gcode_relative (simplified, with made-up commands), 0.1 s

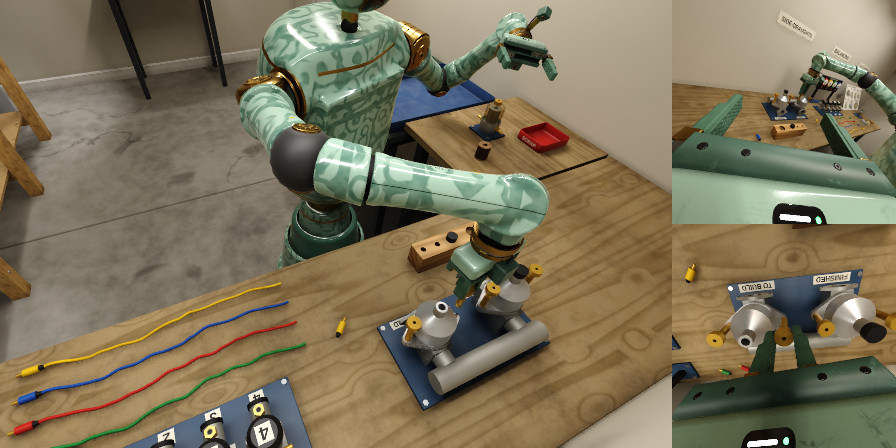R 588 -212 174, 0 2 -100, 22 98 2, 25. L 379 326 333, 63 -78 -7, -76 -63 16, 110. Base. Camera 656 -627 701, -47 49 -74, 70 71 3

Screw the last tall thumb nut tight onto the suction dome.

T1 G91 G1 X0.0 Y-1.0 Z-3.4 A0.0 B0.0 C0.0 S0.2
